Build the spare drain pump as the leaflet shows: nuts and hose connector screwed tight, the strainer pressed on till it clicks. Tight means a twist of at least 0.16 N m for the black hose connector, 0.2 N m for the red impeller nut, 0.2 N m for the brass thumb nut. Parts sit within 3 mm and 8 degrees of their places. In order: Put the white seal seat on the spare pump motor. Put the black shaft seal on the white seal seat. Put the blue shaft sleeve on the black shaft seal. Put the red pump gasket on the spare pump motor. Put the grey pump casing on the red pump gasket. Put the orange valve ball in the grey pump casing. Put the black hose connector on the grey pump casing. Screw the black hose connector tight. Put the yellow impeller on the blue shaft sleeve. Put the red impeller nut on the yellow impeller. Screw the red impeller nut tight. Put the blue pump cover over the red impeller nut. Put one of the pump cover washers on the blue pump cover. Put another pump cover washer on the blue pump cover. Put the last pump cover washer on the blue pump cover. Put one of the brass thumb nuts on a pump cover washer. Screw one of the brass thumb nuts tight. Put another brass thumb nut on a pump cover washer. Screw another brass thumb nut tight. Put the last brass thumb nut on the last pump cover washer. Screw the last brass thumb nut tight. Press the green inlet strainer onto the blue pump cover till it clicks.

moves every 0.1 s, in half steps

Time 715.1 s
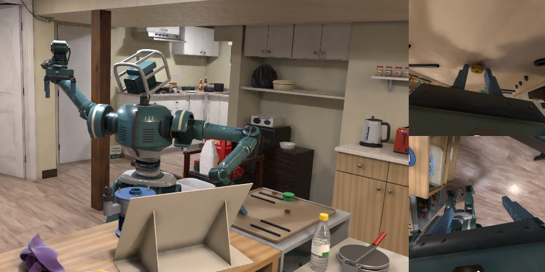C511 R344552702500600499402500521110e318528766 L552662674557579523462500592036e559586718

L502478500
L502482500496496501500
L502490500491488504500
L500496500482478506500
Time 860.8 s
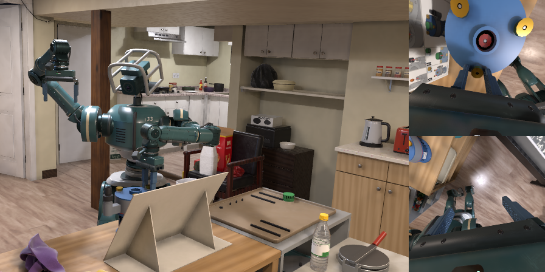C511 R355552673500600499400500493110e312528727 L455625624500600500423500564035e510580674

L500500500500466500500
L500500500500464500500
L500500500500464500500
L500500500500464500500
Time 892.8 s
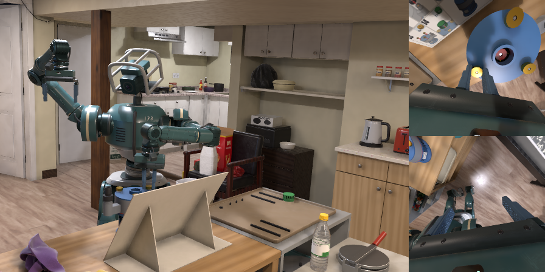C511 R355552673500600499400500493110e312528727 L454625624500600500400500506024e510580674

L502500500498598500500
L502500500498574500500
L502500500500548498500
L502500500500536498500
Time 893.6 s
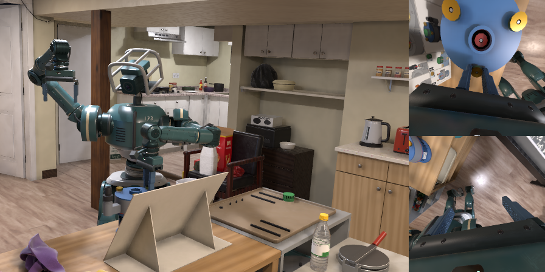C511 R355552673500600499400500493110e312528727 L454625624500600500437500577024e510580674

L502500500499588498500
L502500500499600498500
L502500500498602500500
L502500499498602500500
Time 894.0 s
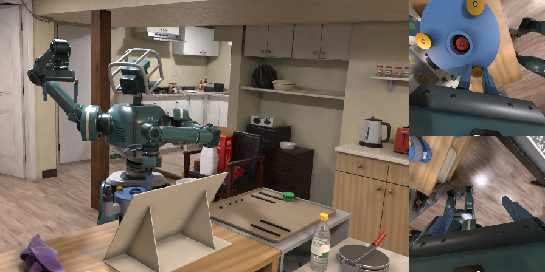C511 R355552673500600499400500493110e312528727 L454625624500600500501500600024e510581674

L502500499498598500500
L502500499498576500500
L502500499498552500500
L502500499498540500500
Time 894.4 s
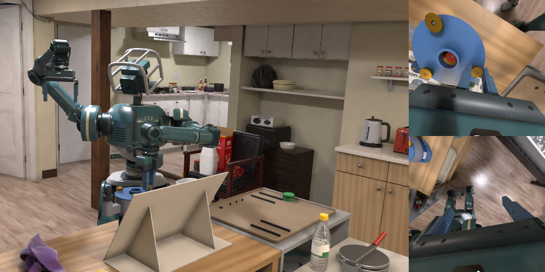C511 R355552673500600499400500493110e312528727 L454625625500600501555499584024e510581674

L502500499498536500500
L502500499498528500500
L502500499498518500500
L502500499498514500500
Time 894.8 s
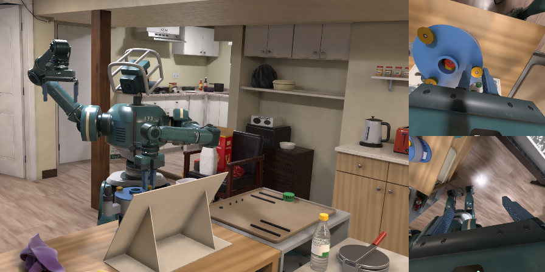C511 R355552673500600499400500493110e312528727 L454625625500600501571499571024e510581674

L502500499498512500500
L502500499498512500500
L502500499498512500500
L502500499498512500500
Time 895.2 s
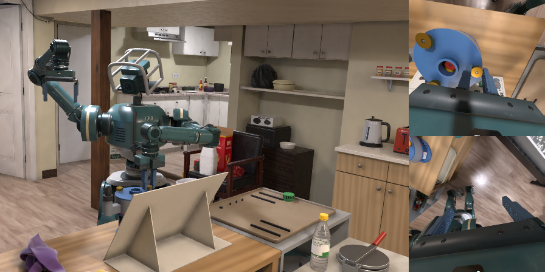C511 R355552673500600499400500493110e312528727 L454625625500600501577500564024e510581674

L502500499498514500500
L500500500500498500500
hold
hold
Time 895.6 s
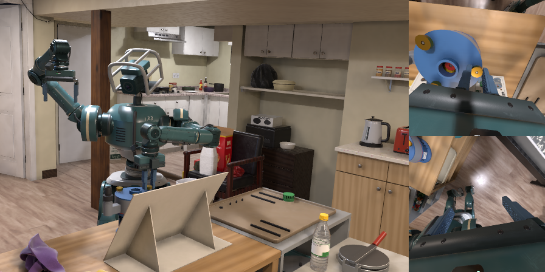C511 R355552673500600499400500493110e312528727 L454625625500600500578500562024e510581674

hold
hold
L500500500500508500500
L500500500500514500500
L500500500500512500500
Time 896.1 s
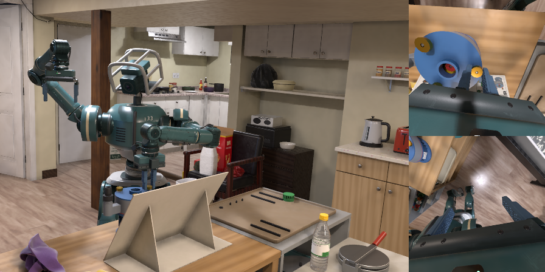C511 R355552673500600499400500493110e312528727 L454625625500600500581500558024e510581674

hold
hold
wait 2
L500500500500502500514
L500500500500502500511
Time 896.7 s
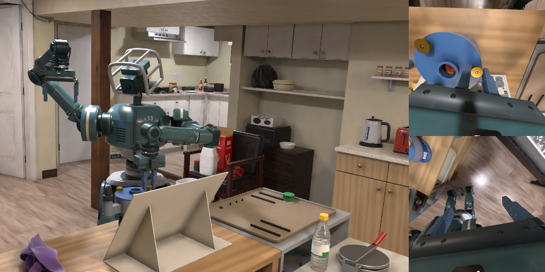C511 R355552673500600499400500493110e312528727 L454625625500600500582500557030e510581674

hold
hold
L504490501
L507470504
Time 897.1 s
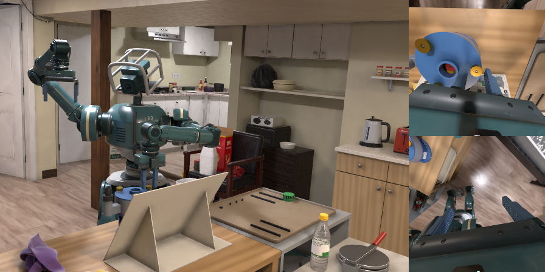C511 R355552673500600499400500493110e312528727 L455624625500600500582500557035e510581674

L521462516500496500500
L544468530500488500500
L567484544500480500500
L585498554500472500500
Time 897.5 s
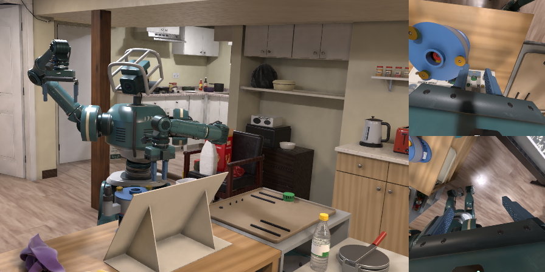C511 R355552673500600499400500493110e312528727 L466618632500600500576500565035e519578678

L592508560500470500533
L592514562502470500500
L592516562502470500500
L594516563502470500500
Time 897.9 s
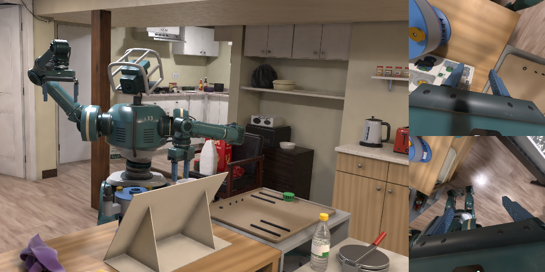C511 R355552673500600499400500493110e312528727 L486621645500600500559500580062e537581693

L594516563502472500500
L592516560500472498500
L592516560500472498500
L592516560502472500500
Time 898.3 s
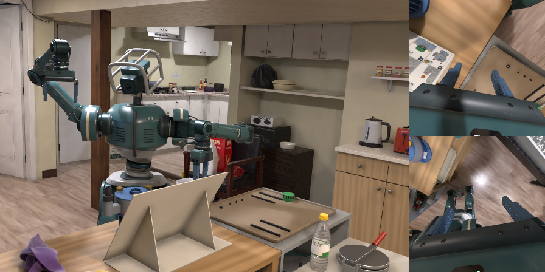C511 R355552673500600499400500493110e312528727 L506624659500600500541500591068e550583714

L592516560502472500500
L592516560500472500500
L592514560500472498500
L592514560500472498500
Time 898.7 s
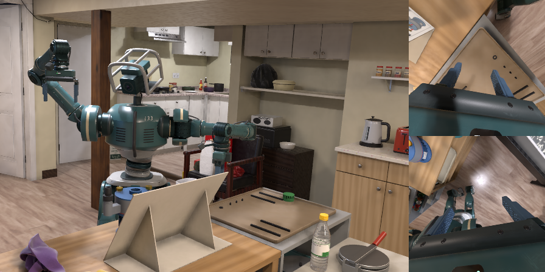C511 R355552673500600499400500493110e312528727 L525628672500600500521500598068e556584737

L592516560500472500500
L594516561500472500500
L592516560500472500500e493496587
L592514560502472500500e489500578
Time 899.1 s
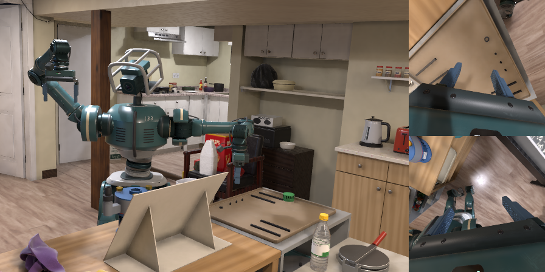C511 R355552673500600499400500493110e312528727 L545631685500600500500500600068e556582757

L592514560500472500500e484500570
L592516560500472498500e483496560
L594516563500470498500e483494551
L594516561500470500500e484500546
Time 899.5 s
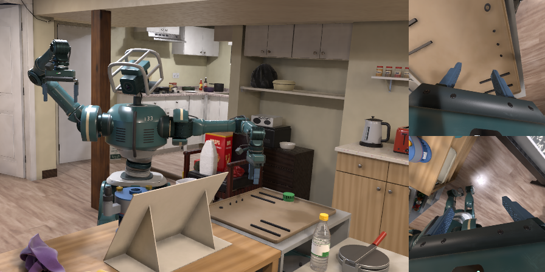C511 R355552673500600499400500493110e312528727 L565634698500600500478500598068e552582771

L594516561500472500500
L592516560500472498500
L592514560500472498500
L594514561500472500500
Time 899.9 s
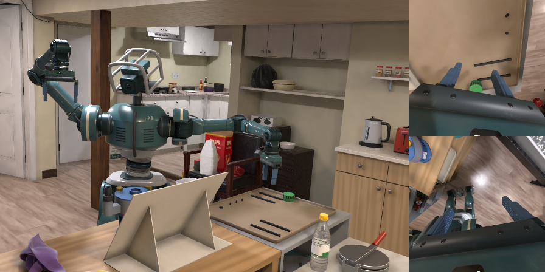C511 R355552673500600499400500493110e312528727 L585638712500600500459500591068e549581777

L592516560500472500500e500502502
L592520560500468498500e503506495
L587522555500470498500e505504489
L579524549500474498500e509506482
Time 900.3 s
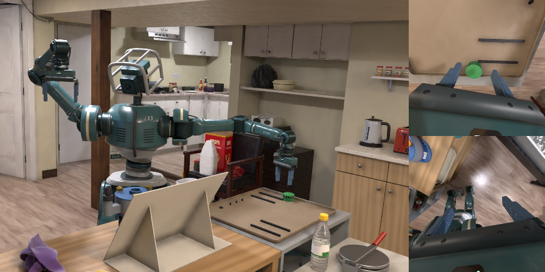C511 R355552673500600499400500493110e312528727 L604642725499600500440500580068e550582777

L559528537500482498500
L539536524
L522540512
L510538502500500500500
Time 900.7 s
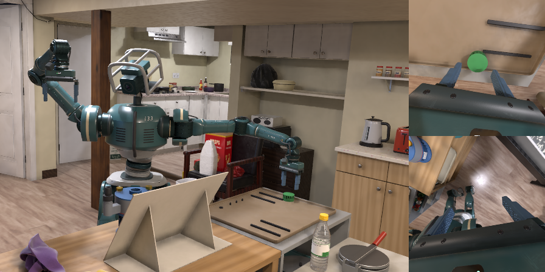C511 R355552673500600499400500493110e312528727 L612650730500600500435500576068e551583773

L500532498
L499524498
L498514500
L500506500
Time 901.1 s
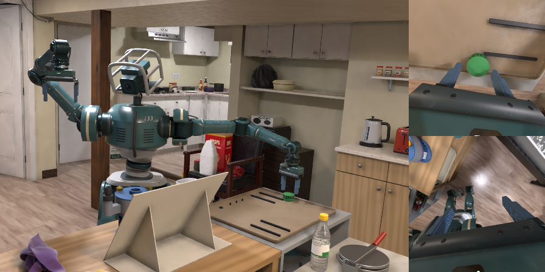C511 R355552673500600499400500493110e312528727 L612654729500600500435500576068e552584772

hold
hold
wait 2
L498512501
L496524501
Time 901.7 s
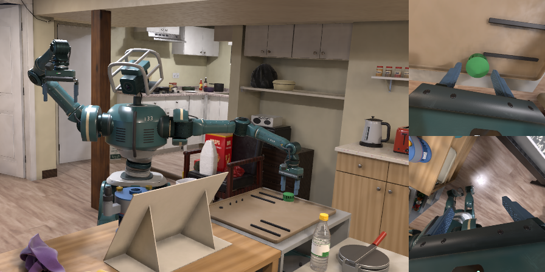C511 R355552673500600499400500493110e312528727 L611656729500600500435500576068e552584772

L496526501
L498522500
L500516500
L500512500
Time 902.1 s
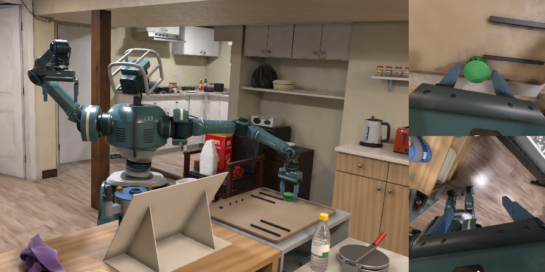C511 R355552673500600499400500493110e312528727 L611660730500600500435500576068e552584771

hold
hold
L500500500502500500475
hold
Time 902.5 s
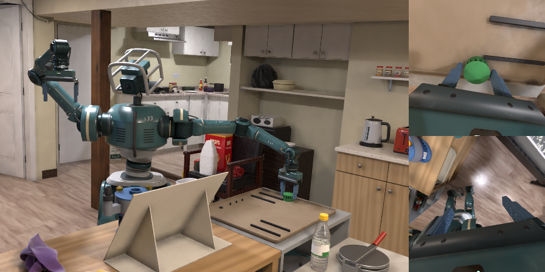C511 R355552673500600499400500493110e312528727 L611661729500600500435500576058e552584770

hold
hold
hold
hold
L499476498
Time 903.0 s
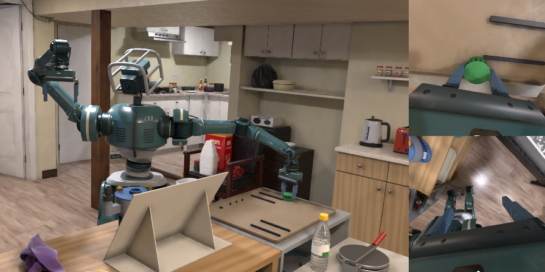C511 R355552673500600499400500493110e312528727 L611660729500600501435499576053e552584770

L491450494e493498521
L469432482
L447430466
L428440451500500500500
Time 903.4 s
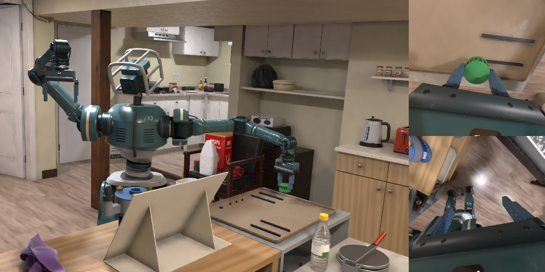C511 R355552673500600499400500493110e312528727 L603646724500600500435500576053e550582775

L416452442
L412466441e496498509
L408474438e500504500
L407476435e504504491
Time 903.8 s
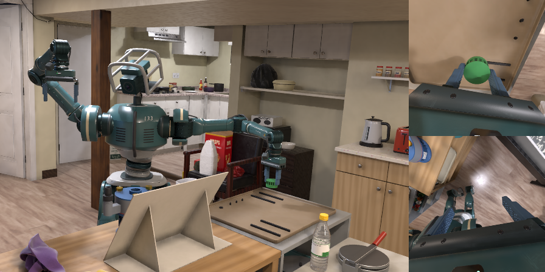C511 R355552673500600499400500493110e312528727 L584639711501600500435500576053e549581778

L407478435e509502480
L407478435e511500474
L407478435e515502465
L406478437e517508457
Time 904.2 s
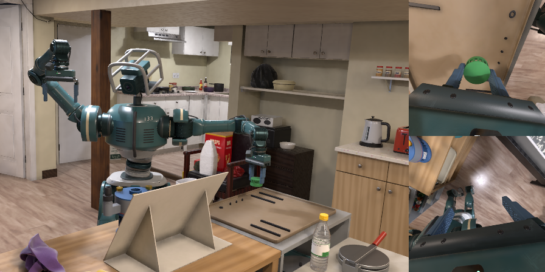C511 R355552673500600499400500493110e312528727 L564634697501600500435500576053e552582772

L409478436
L408480438
L406478437
L408478438
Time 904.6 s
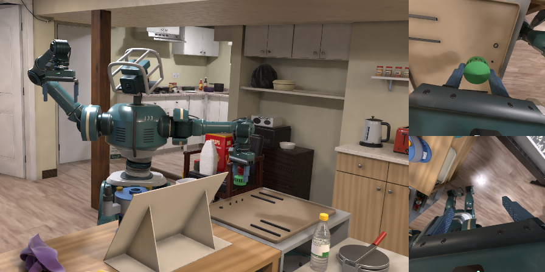C511 R355552673500600499400500493110e312528727 L544629683501600500435500576053e555583759

L408478438
L409478436
L411478436
L410478438
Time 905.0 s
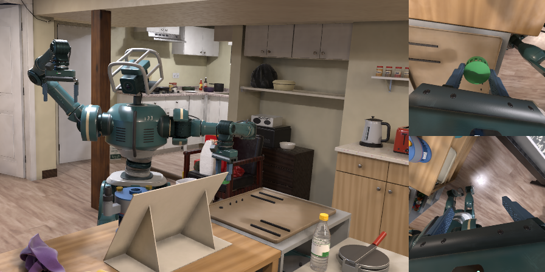C511 R355552673500600499400500493110e312528727 L525624669501600500435500576053e556583739

L408476438
L408476438
L407478435e464488396
L409478436
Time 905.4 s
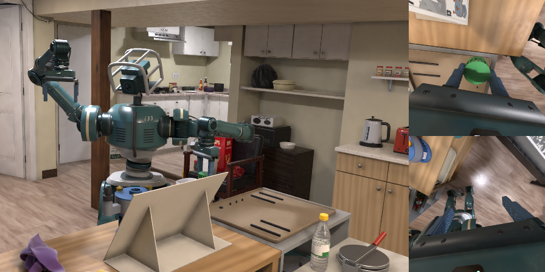C511 R355552673500600499400500493110e312528727 L505620656501600500435500576053e551582716

L409476436
L408476438
L410478438
L408478438
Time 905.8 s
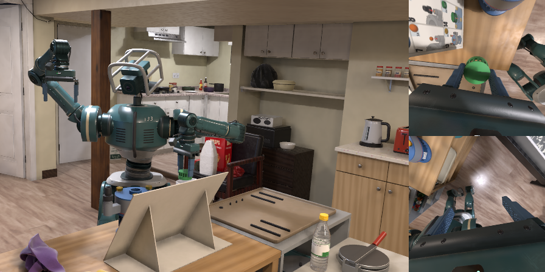C511 R355552673500600499400500493110e312528727 L485615642501600500435500576053e538579695

L409478436e427464430
L409478436e421458437
L411478436
L409478436
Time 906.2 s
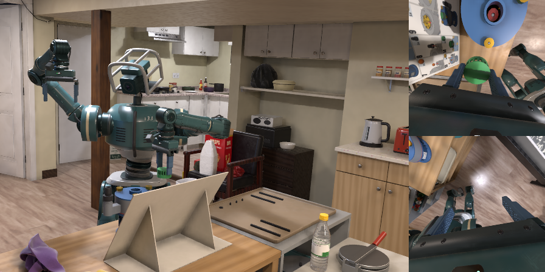C511 R355552673500600499400500493110e312528727 L466610628501600500435500576053e520572680

L411480436
L414486439
L421492443
L437504455
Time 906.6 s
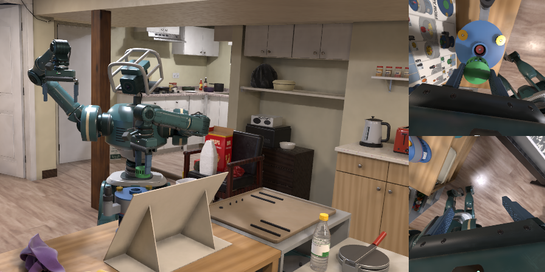C511 R355552673500600499400500493110e312528727 L448607616501600501435500576053e498569671

L458518469
L482532483
L496540493
L500534498
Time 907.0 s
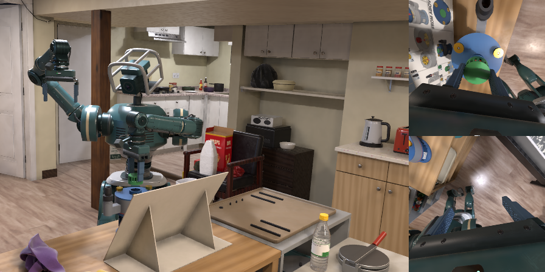C511 R355552673500600499400500493110e312528727 L444614613501600500435501576053e491571669

L502524500
L500518500
L500516500
L500510500
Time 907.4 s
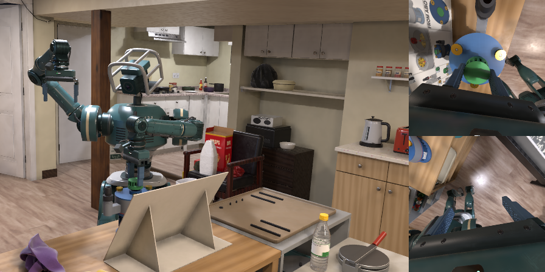C511 R355552673500600499400500493110e312528727 L444618613501600500435501576053e492574669

hold
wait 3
L500502500
L500504500
L500506500
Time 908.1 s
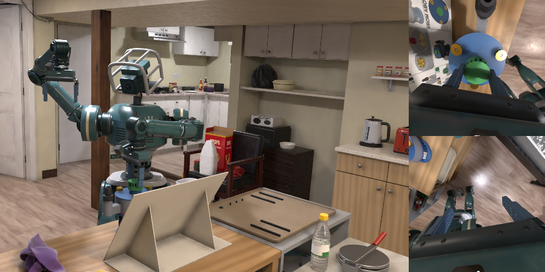C511 R355552673500600499400500493110e312528727 L444618613501600500435501576053e492574669

L500508500
L500510500
L500510500
L500510500
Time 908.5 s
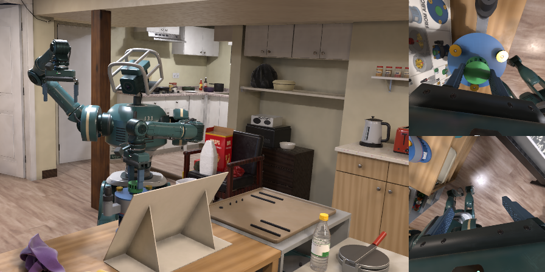C511 R355552673500600499400500493110e312528727 L444620613501600500435501576053e492575669

L500510502
L500510502
L500510500
L500510500
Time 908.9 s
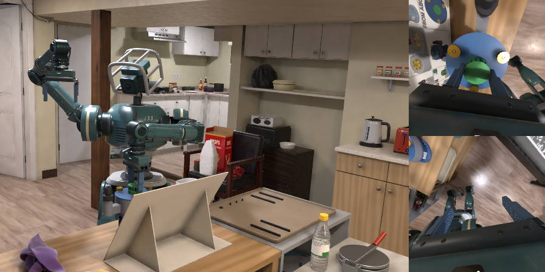C511 R355552673500600499400500493110e312528727 L444622613501600500435501576053e493576669

L500510500
L500510500
hold
hold
Re506508500 L500504500
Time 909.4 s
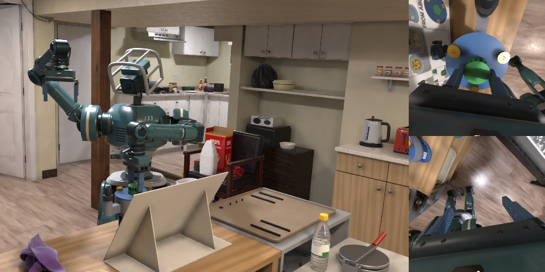C511 R355552673500600499400500493110e312528727 L444623613501600500435501576053e493577669

L500498500
hold
hold
hold
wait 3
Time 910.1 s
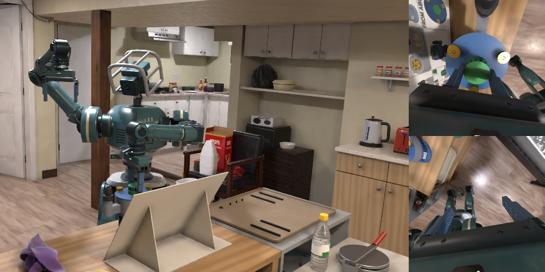C511 R355552673500600499400500493110e313529727 L444623613501600500435501576053e492577669

L500500500500500500517
hold
hold
L500500500
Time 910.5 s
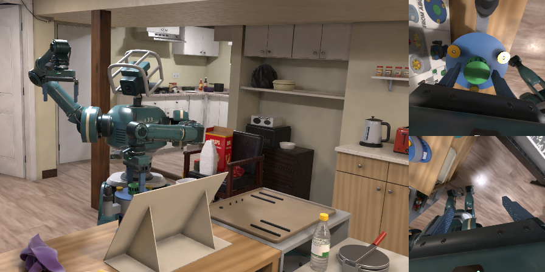C511 R355552673500600499400500493110e313529727 L444622613501600500435500576070e492577669

L500496500
L500476500
L501454502500500500540
L510432509
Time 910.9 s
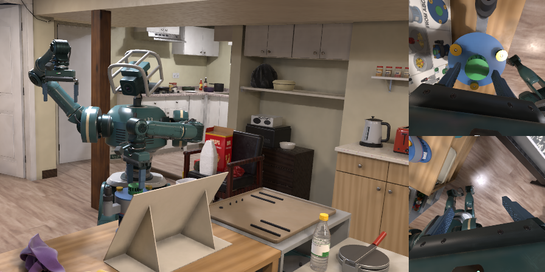C511 R355552673500600499400500493110e313529727 L444617613501600500435500576075e492575669

L522422520
L540428539
L555444553e573462529
L556460555500500500500e576460535
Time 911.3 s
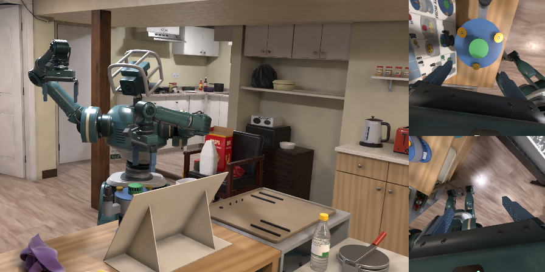C511 R355552673500600499400500493110e313529727 L451603621501600499435501576110e502567673

L549470549e565462537
L534480535e543474527
L521488522
L510496511
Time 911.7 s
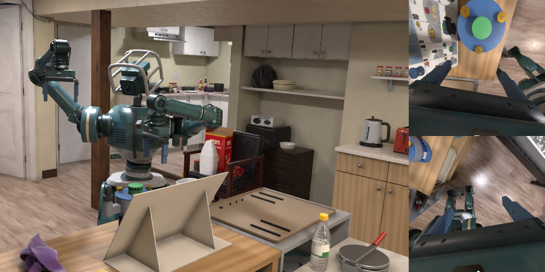C511 R355552673500600499400500493110e313529727 L459598629500600499435501576110e512561679

L503498503
hold
hold
hold
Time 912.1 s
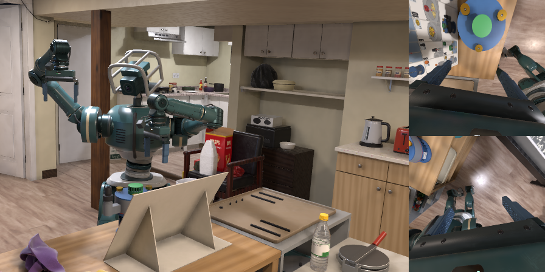C511 R355552673500600499400500493110e313529727 L460597629500600500435501576110e512561679

hold
hold
hold
hold
